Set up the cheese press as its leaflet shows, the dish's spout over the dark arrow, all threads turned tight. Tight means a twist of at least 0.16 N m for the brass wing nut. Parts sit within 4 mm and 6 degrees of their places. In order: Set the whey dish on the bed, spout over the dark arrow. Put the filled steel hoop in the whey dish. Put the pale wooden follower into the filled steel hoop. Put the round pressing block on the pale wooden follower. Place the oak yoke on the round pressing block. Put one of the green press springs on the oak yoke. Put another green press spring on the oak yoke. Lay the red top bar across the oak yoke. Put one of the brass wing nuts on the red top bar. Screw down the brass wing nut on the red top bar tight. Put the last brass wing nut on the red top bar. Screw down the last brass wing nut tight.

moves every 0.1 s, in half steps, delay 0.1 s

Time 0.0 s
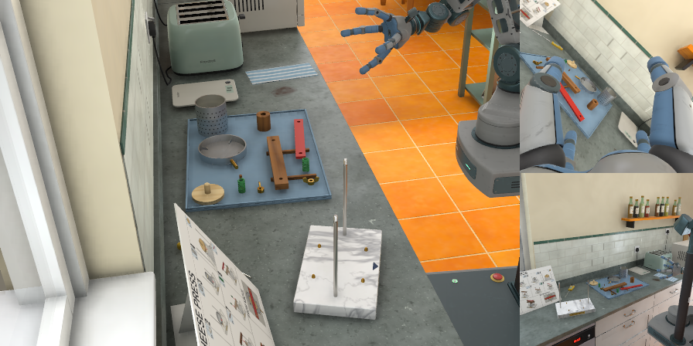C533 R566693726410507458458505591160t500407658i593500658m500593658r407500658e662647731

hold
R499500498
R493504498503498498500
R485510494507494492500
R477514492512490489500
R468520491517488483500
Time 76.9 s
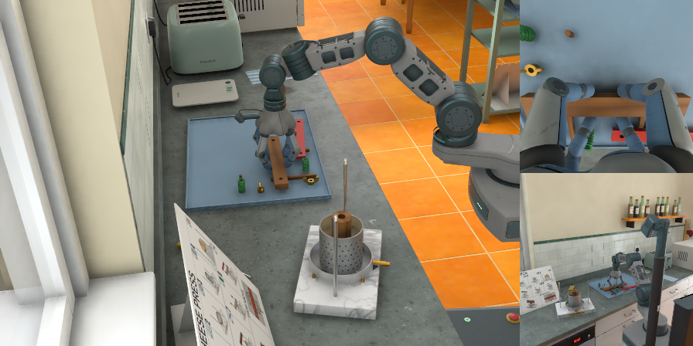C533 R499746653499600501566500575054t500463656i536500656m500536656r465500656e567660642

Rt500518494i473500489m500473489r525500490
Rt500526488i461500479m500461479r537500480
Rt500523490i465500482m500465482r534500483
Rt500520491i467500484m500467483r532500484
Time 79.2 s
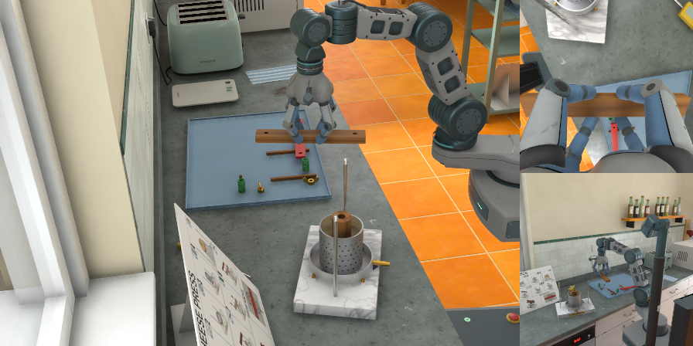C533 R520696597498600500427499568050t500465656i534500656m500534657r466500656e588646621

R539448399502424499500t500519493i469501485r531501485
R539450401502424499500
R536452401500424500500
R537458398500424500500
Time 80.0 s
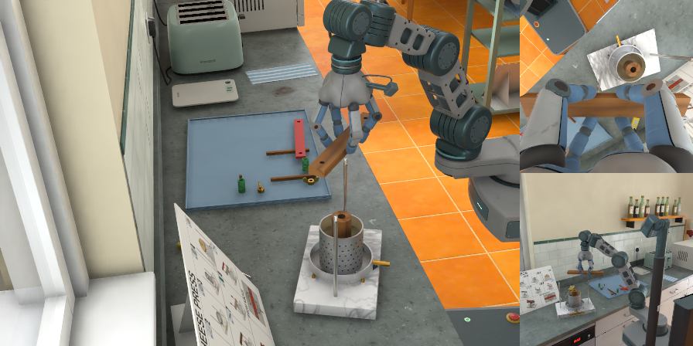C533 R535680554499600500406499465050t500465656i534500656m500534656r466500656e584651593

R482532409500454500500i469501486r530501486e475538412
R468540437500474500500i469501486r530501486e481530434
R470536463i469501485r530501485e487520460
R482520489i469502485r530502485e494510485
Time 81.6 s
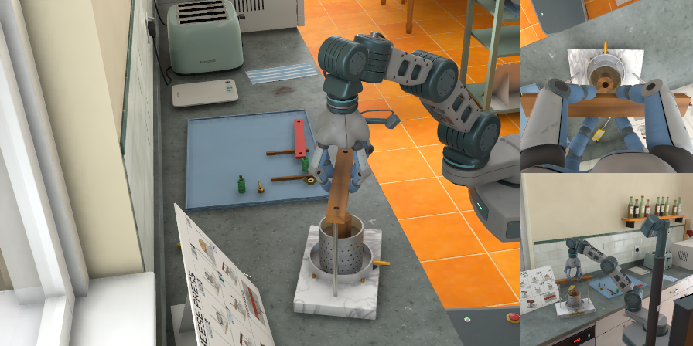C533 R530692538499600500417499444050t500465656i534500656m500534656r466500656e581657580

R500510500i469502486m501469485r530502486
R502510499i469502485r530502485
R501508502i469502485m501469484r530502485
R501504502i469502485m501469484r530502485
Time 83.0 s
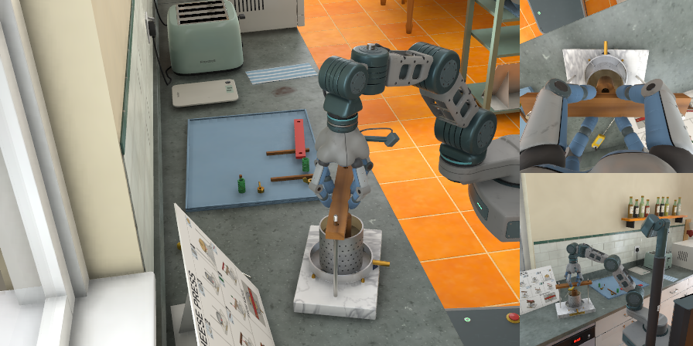C533 R530704538499600500417499445050t500465656i534500656m500534656r466500656e583654586

R501536502i469503485m501469485r530503485e487508517
R501526502i469503485m501469484r530503485e481516519
R501516502i469503485m501469484r530503485
Ri469503485m501468484r530503485
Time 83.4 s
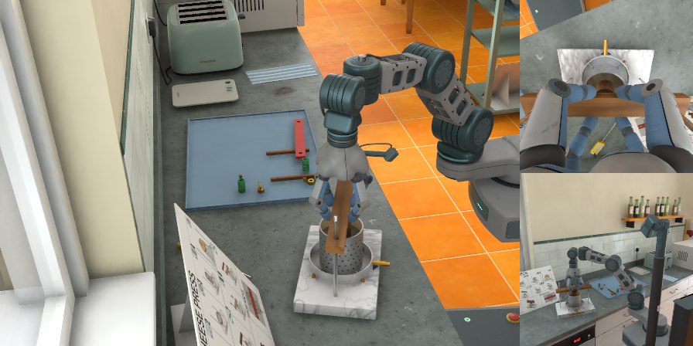C533 R530710538499600500417499444050t500465656i534500656m500534656r466500656e580657589

Ri469503485m501468484r530503485
R503500500i469503485m501469484r530503485
Ri469503485m501469484r530503485
Ri469503485m501468484r530503485
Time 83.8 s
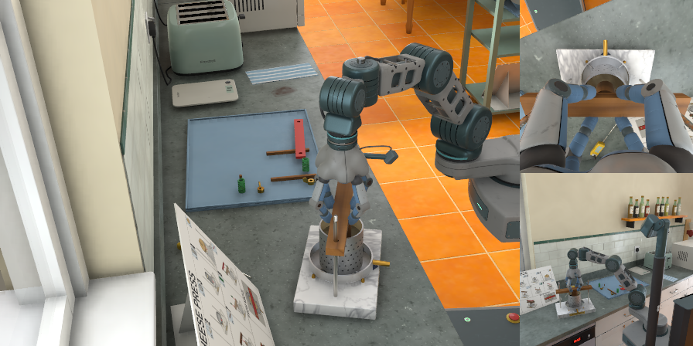C533 R530711539499600500417499445050t500465656i534500656m500534656r466500656e580656589

Rt500510497i484502494m501483494r516502494
Rt500501500i501500500m500501500r501500500
Rt500498500i502500500m500502500r498500500
Rt500496500i504500500m500504500r496500500
Rt500489500i511500500m500511500r489500500
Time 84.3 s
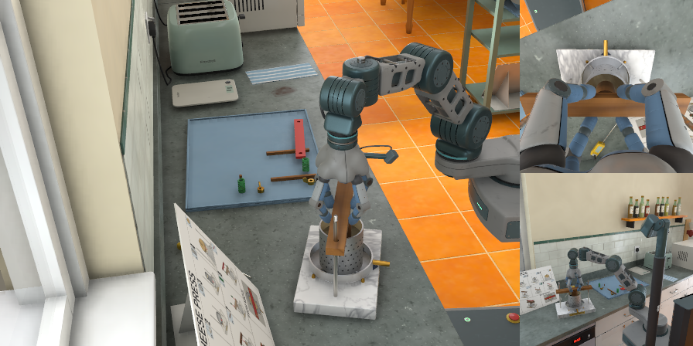C533 R530711539499600500417499444055t500463656i537500656m500537657r464500657e580656589

Rt500487501i513500501m500512500r487500500
Rt500492501i509500501m500511500r489500500
Rm500504501r495500501
Rm500501500
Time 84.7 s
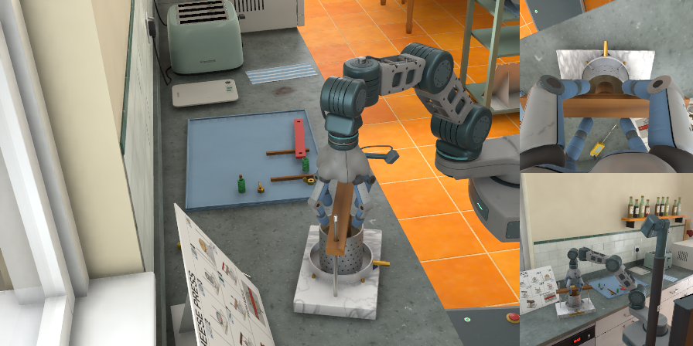C533 R530711538499600500417499444079t500451657i548500657m500549657r451500657e580656589

Rm500499500r501500500
Rr501500500
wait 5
Re494494492
hold
Re496496485
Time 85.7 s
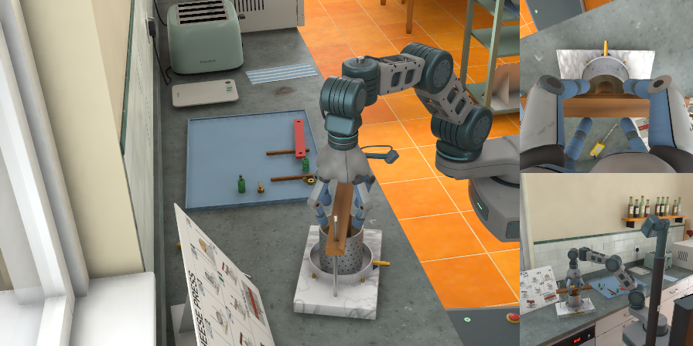C533 R530711539499600500417499444078t500451657i548500657m500549657r452500657e580656589

hold
Re501498482
hold
Re505498476
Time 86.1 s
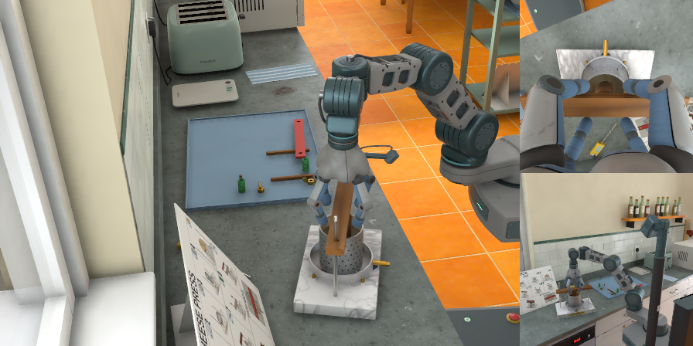C533 R530711539499600500417499444078t500451657i548500657m500549657r452500657e579655585

Re510498473
Re515498474
Re517500475
Re519500476
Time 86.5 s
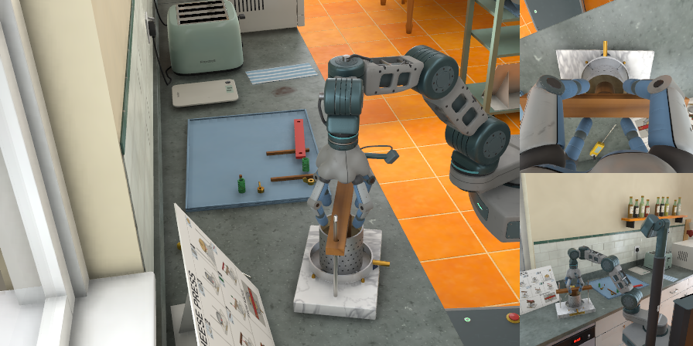C533 R530711538499600500417499444078t500451657i548500657m500549657r452500657e582655580

Re521500477
Re522500479
Re523500481
Re524502482
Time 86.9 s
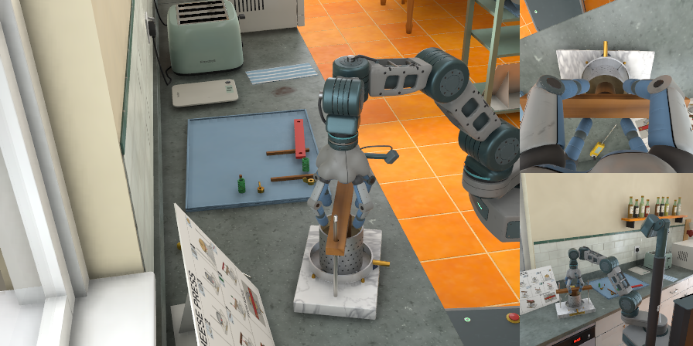C533 R530711539499600499417499444078t500451657i548500657m500549657r452500657e587655576

Re524502482
Re521502482
Re520502483
Re520502483
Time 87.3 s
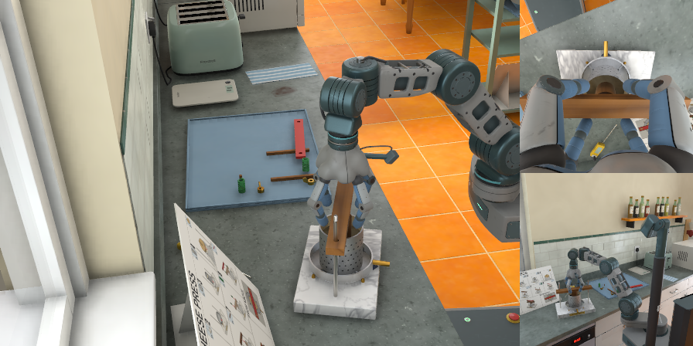C533 R530711539500600500417499444078t500451657i548500657m500549657r452500657e591655573

Re517506483
R497486500500502503500t500509500i491500500m500491500r509500500
R495458504499506506500t500512500i488500500m500488500r512500500
R491438512492516513500t500512500i488500500m500488500r512500500
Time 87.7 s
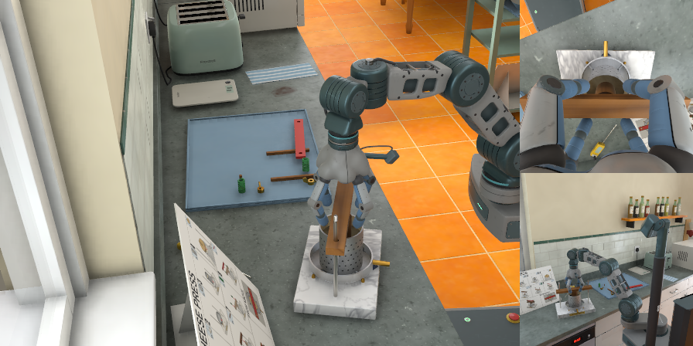C533 R530709538498600499416498445070t500456657i545500658m500545657r455500657e594653572

R486440525481534524500t500512500i488500500m500488500r512500500e557452543
R480452537472550533500t500501499i497500499m500497499r503500499
R473462547469560533500t500509497i485500495m500485495r515500495
R468472548469566528500t500504500i495500500m500496500r505500500
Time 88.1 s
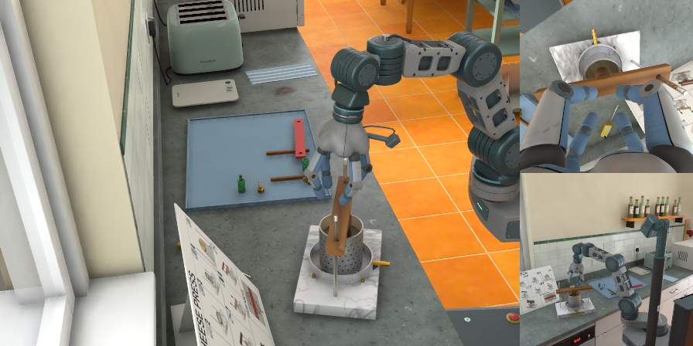C533 R526698544478597488407476472048t500467657i533500657m500534657r467500657e607644581

R467482549469568523500t500502501i498500501m500498501r502500501
R465486551469570515500
R463490555468572511500t500508497i486500495m500486495r514500495
R460498560470572507500t500501501i500500501m500499501r500500501
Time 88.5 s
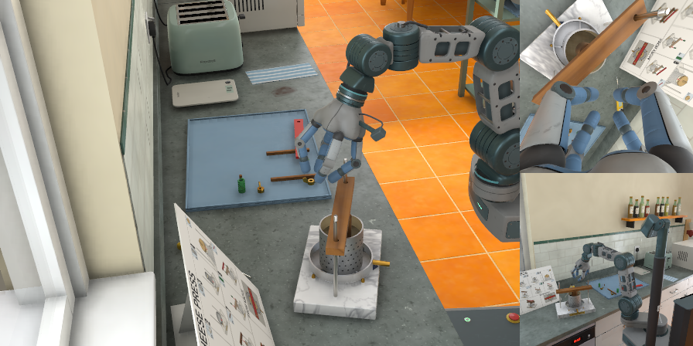C533 R518694554457589483411462527040t500470657i529500657m500529657r471500657e615642586

R459504565470572503500t500505498i492500497m500493497r508500497
R458512578470570503500t500497502i507500503m500506503r493500503
R455528598472566503500
R456542612475558503500i506500502r494500502
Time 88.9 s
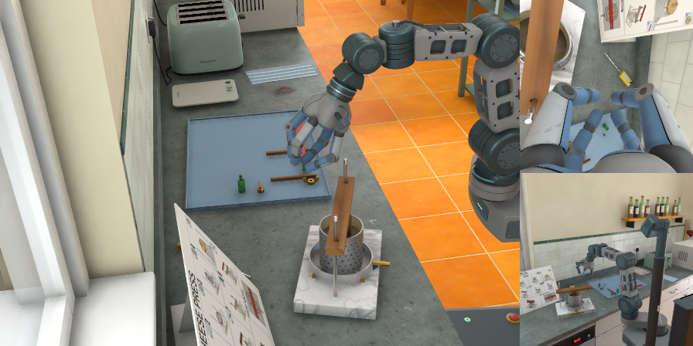C533 R509695570448584489439472574032t500474656i524500656m500524656r476500656e614642589

R458552615478550504500
R461560616482546506500e471506519
R463568612485546506500
R464574606483548507500
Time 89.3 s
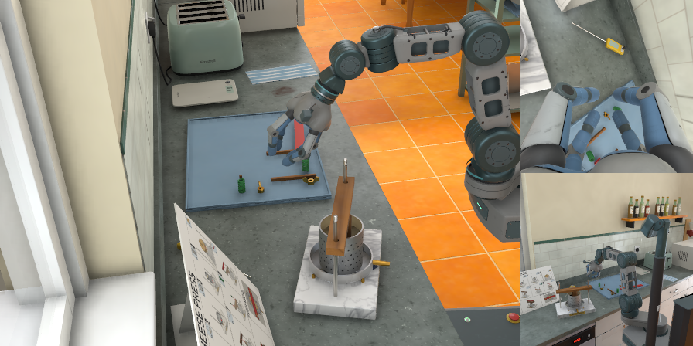C533 R500707594442582497472484595037t500472658i529500657m500528658r472500657e608643593

R461580606483550510500
R458584598482548513500
R451584581485542516500
R450580560491532514500
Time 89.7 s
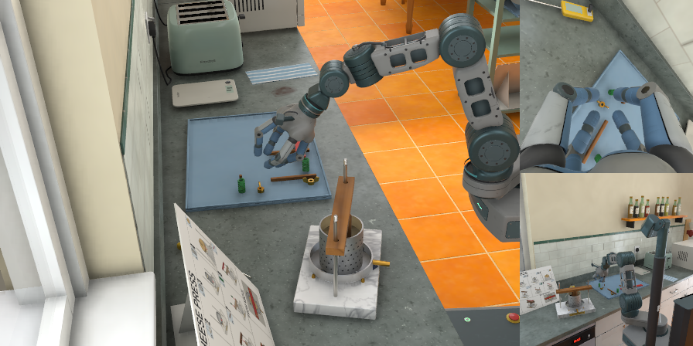C533 R491724616437578508508496600037t500472658i529500657m500528658r471500657e596647599

R456564535497518510500
R467542512
R483518500
R494504499
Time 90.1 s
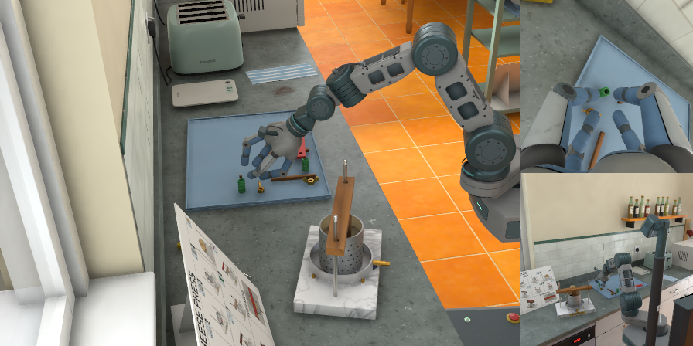C533 R483736623435574513519500598037t500472658i529500657m500528658r471500657e587651602

hold
hold
Rt500502500i508500500r507500500
Ri511500501r509500499
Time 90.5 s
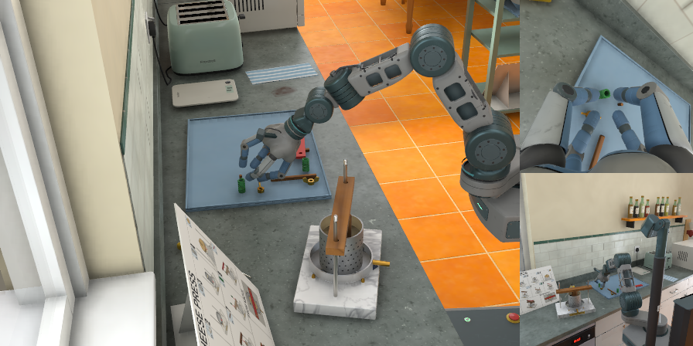C533 R483736623434574513519499598037t500472658i529500657m500528658r471500657e587651602

Ri516500504r515500494
Ri516500503r515500493
Ri517500502r515500493
Ri517500501r514500492
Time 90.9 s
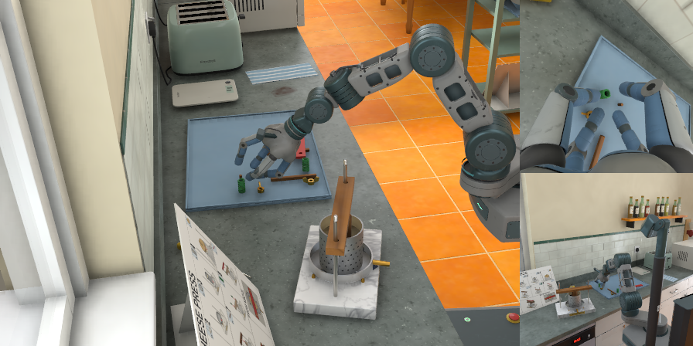C533 R483736623434574513519499598035t500474658i546500661m500528658r487500652e587651602

Ri517500500r514500491
Ri517500499r513500490
Ri516500499r512500490
Ri512500499r512500489
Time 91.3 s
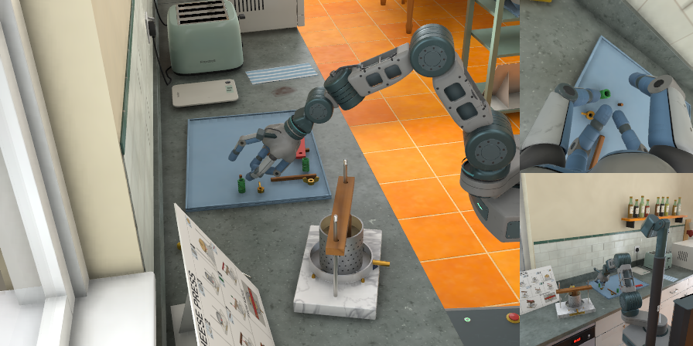C533 R483736623434574513519499598035t500474658i566500661m500528658r503500642e587651602

Ri509500500r511500489
Ri507500499r510500488
Ri507500500r510500488
R496506501i507500499r509500487
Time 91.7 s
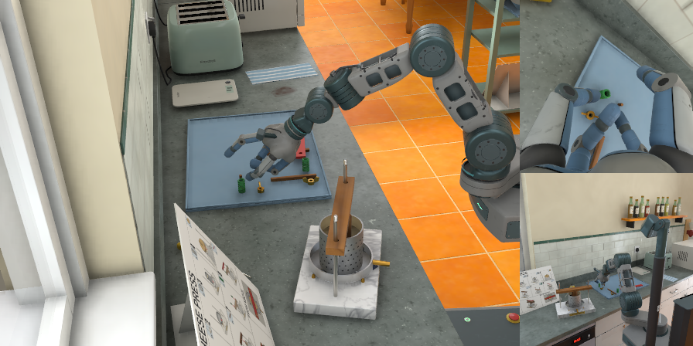C533 R483736623434574513519499598035t500474658i577500660m500528658r516500629e587651602

R487518502r507500489
R479528505497500500500i506500499r504500491
R473534507i505500499r502500493
R473532507i505500499r501500494
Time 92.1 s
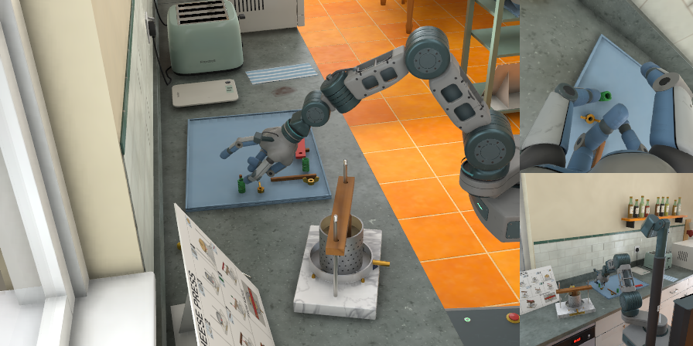C533 R480740623435575513519500598035t500474658i584500659m500528658r524500617e582654603

R478526504i505500499r501500494
R486516501i504500499r500500494
Ri504500499r500500494
R498502501i504500499r500500494
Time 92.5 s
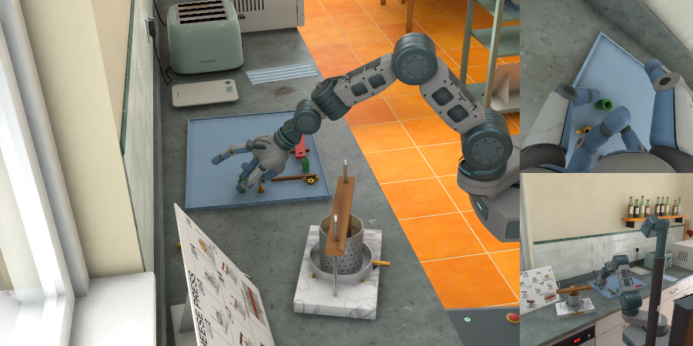C533 R475745624435575512519500598035t500474658i589500658m500528658r525500609e578657604

Rr500500494
Rr500500495
Rt500508500i501500500m500493501r499500495
R502500499500498500500r499500495
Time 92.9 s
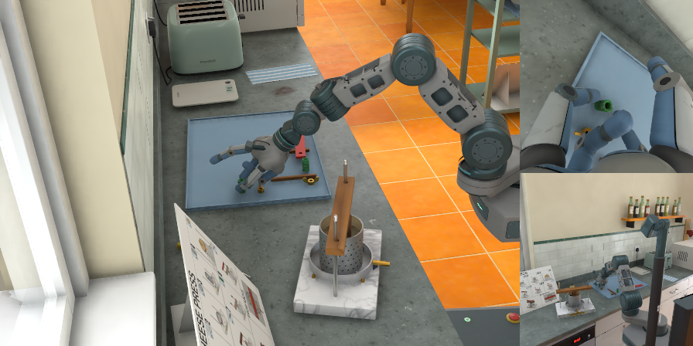C533 R475745624434574512519500598032t500475658i593500657m500527658r524500602e578657604

Rm500493501
Rm500493500
Rm500493500
Rm500492499
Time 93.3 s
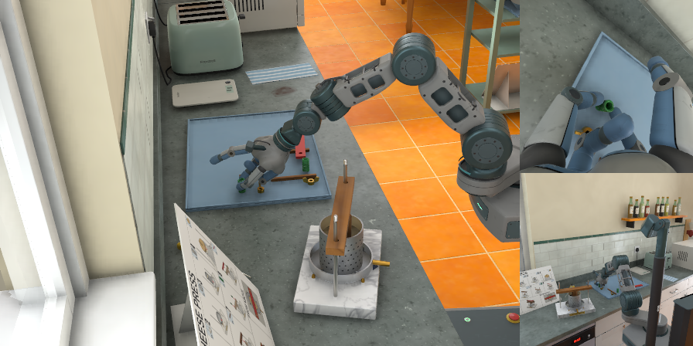C533 R475745624434574512518500598018t500482658i593500657m500518659r524500599e578657605

Rm500491499
Rt500502500m500491498
Rt500503499m500489496
R500500500t500505498m500486494
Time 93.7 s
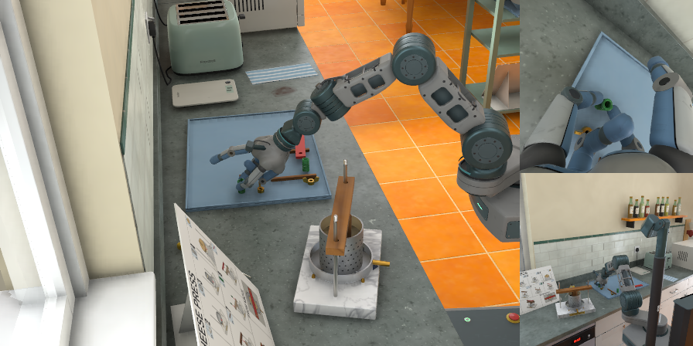C533 R475745624434574512518500598015t500480658i593500657m500514660r524500599e578657605

Rt500507497m500486493
Rt500508496
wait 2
R500468497
R504436492500498500500
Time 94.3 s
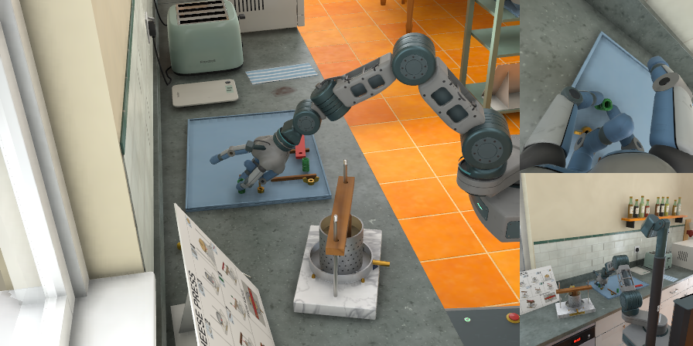C533 R476744624434575512518500598014t500481658i593500657m500514660r524500599e579656605

R521408472501490502500
R539400451500482500500
R553400431502476499500
R563410416502474499500
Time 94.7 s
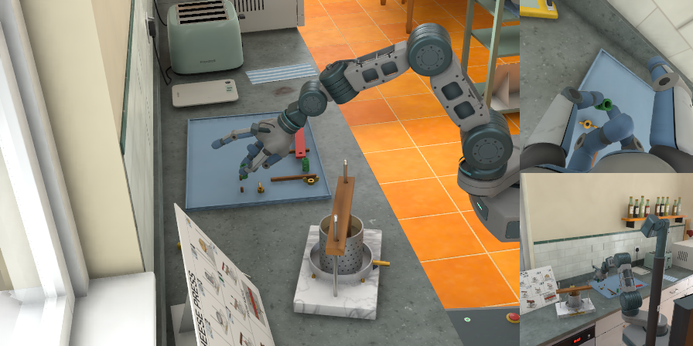C533 R481725617433574506509500600014t500481658i593500657m500514660r524500599e592648601

R568420407502472499500
R571426405502472499500
R571430405500472497500e581482465
R572432402499474498500e578488467
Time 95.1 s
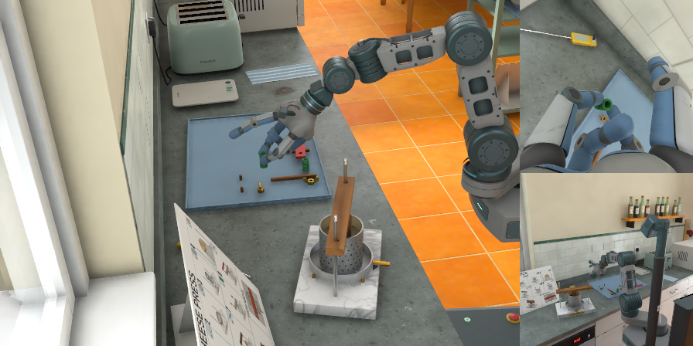C533 R495708597433574494489499599014t500481658i593500657m500514660r524500599e610642594

R572432399500474500500
R572434399502476499500
R572436399500476497500
R573438396500478497500
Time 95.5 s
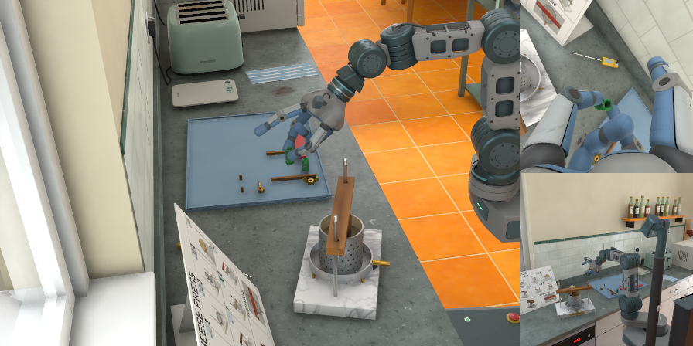C533 R510694576435574482472498596014t500481658i593500657m500514660r524500599e626640589

R571444395500480500500
R574448391500482500500
R575454390499486498500
R574458388499488498500
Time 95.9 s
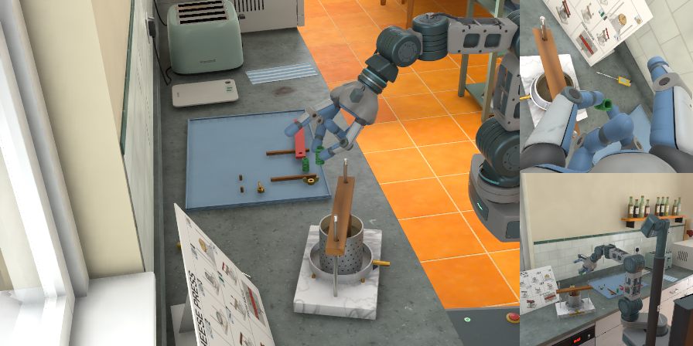C533 R524684556438574475460498592014t500481658i593500657m500514660r524500599e635640587

R570464386499490498500
R562474382499494498500
R536500387
R507526398497498500500
